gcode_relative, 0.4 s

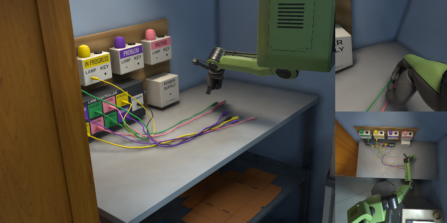R 510 -530 892, 25 0 -97, 16 -99 4, 0, tips 18 35 106, 19 59 108, 6 43 75, -10 40 66. Base. Camera -159 992 1455, 47 -81 -36, -87 -48 -6

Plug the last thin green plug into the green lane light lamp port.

G91 G1 X-5.9 Y-32.7 Z-33.2 A6.0 B-10.0 C-13.4 S0.7
